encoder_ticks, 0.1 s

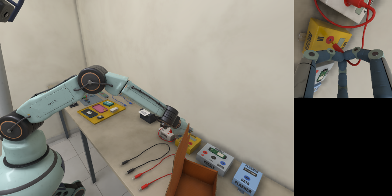R joints 40 47 71 63 35 -84, 626 -394 97, 68 1 -73, 73 -3 68, 1, tips 0 -6 131, 9 4 133, -9 4 133. Torso joints 243. Base. Camera 17 -736 629, 61 67 -43, 74 -67 1
2499,2587,2856,2769,2446,1091,1,0,-6,131,9,4,133,-9,4,133,243,0,0,2048

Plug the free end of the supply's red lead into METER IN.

2499,2586,2859,2773,2445,1087,0,0,-4,130,2,1,128,-2,1,129,243,0,0,2048
